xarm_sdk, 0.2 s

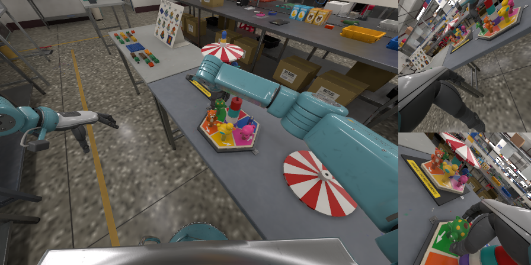R 641 -107 93, 3 0 -100, 73 -69 2, 66, tips 15 7 124, 21 88 126, 3 87 126. L 452 330 108, 0 0 -100, -87 50 0, 96, tips 15 12 123, 21 -106 124, 4 -106 125. Base. Camera 170 -3 487, 61 -2 -79, -3 -100 0
right.set_servo_cartesian([641.1, -107.3, 93.4, 178.8, -1.1, 46.8])
right.set_gripper_position(581)
right.move_thumb(14.7, 6.7, 124.4)
right.move_index(20.8, 87.8, 125.7)
right.move_middle(3.4, 86.7, 125.8)
left.set_servo_cartesian([452.3, 330.4, 108.3, -179.8, -0.2, -119.8])
left.set_gripper_position(850)
left.move_thumb(15.2, 12.0, 123.1)
left.move_index(21.2, -105.7, 124.2)
left.move_middle(4.1, -106.2, 125.3)
base.move(0.0, 0.0, 0.0)

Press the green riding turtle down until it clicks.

right.set_servo_cartesian([641.1, -105.5, 101.3, 179.4, -0.6, 38.3])
right.set_gripper_position(620)
right.move_thumb(14.7, 4.8, 124.4)
right.move_index(20.9, 89.1, 125.7)
right.move_middle(3.5, 88.6, 125.8)
left.set_servo_cartesian([452.4, 330.4, 108.5, -179.8, -0.2, -119.8])
base.move(-0.1, -0.1, 0.0)
